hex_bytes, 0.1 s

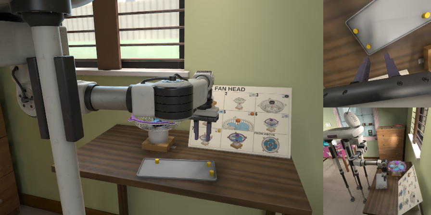R 150 356 884, 0 100 -1, -91 0 42, 34. Base. Camera 1234, -1 26 97, 100 2 0

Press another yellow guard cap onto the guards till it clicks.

80778B8AB80B7EB88CB0C800800800
